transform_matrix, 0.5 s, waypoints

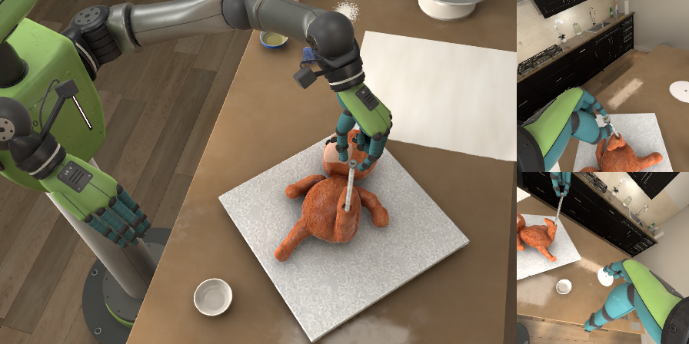R 444 -128 422, 0 0 -100, 100 8 0, 96, tips 15 -12 123, 21 106 124, 4 106 125, -13 107 122, -28 104 102. L 715 186 370, -2 -33 -94, -100 6 0, 10, tips 15 -29 125, 15 -64 126, 7 -44 74, -10 -40 66, -21 -39 60. Camera 916 -314 1183, -35 41 -84, 83 55 -8
right matrix: -0.082 0.997 0.000 0.444 0.997 0.082 0.001 -0.128 0.001 0.001 -1.000 0.422; gripper: 0.096; thumb: 0.015 -0.012 0.123; index: 0.021 0.106 0.124; middle: 0.004 0.106 0.125; ring: -0.013 0.107 0.122; little: -0.028 0.104 0.102
left matrix: -0.053 -0.998 -0.022 0.715 -0.943 0.057 -0.327 0.186 0.328 0.004 -0.945 0.370; gripper: 0.010; thumb: 0.015 -0.029 0.125; index: 0.015 -0.064 0.126; middle: 0.007 -0.044 0.074; ring: -0.010 -0.040 0.066; little: -0.021 -0.039 0.060

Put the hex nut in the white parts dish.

right matrix: -0.082 0.997 0.000 0.444 0.997 0.082 0.001 -0.128 0.001 0.000 -1.000 0.422
left matrix: -0.387 -0.912 -0.136 0.717 -0.860 0.410 -0.303 0.185 0.332 0.000 -0.943 0.369; gripper: 0.000; thumb: 0.015 -0.037 0.125; index: 0.015 -0.058 0.126; middle: 0.007 -0.044 0.073
